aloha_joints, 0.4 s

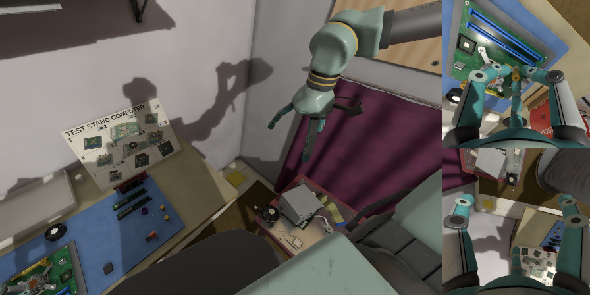R joints -8 125 6 123 -85 81 99, 340 -395 1145, 0 0 -100, 0 100 0, 142, tips 0 -82 147, 71 41 147, -71 41 147. L joints 17 74 -35 113 -141 97 171, 346 439 862, 0 0 -100, -98 20 0, 22, tips 0 19 147, 17 -10 146, -17 -9 146. Torso joints 433. Base. Camera 97 -35 1475, 63 -30 -71, -43 -90 0
[0.301, 1.283, -0.619, 1.978, -2.465, 1.692, 2.989, 0.16, 0.000, 0.019, 0.147, 0.017, -0.010, 0.146, -0.017, -0.009, 0.146, -0.137, 2.185, 0.098, 2.151, -1.477, 1.421, 1.723, 1.00, 0.000, -0.082, 0.147, 0.071, 0.041, 0.147, -0.071, 0.041, 0.147, 0.433, 0.000, 0.000, 0.000]

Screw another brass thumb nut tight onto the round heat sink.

[0.311, 1.287, -0.632, 1.976, -2.458, 1.687, 2.923, 0.07, 0.000, 0.011, 0.147, 0.011, -0.007, 0.147, -0.010, -0.006, 0.147, -0.137, 2.185, 0.098, 2.151, -1.477, 1.421, 1.723, 1.00, 0.000, -0.082, 0.147, 0.071, 0.041, 0.147, -0.071, 0.041, 0.147, 0.433, 0.000, 0.000, 0.000]
